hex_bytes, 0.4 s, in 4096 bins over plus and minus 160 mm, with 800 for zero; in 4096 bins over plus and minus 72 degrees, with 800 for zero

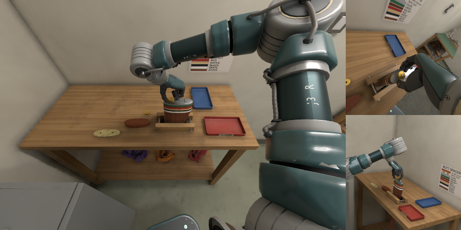R -4 366 420, -2 100 0, 82 1 57, 33, tips 15 23 124, 24 71 125, 6 71 125, -10 40 66, -22 39 60. Base. Head -18 48. Camera 1365, 1 75 66, 100 -1 0

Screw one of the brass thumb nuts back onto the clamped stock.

8007FE7F77F58062D0A93800800800800800800800800800800800800800800800800800800800800
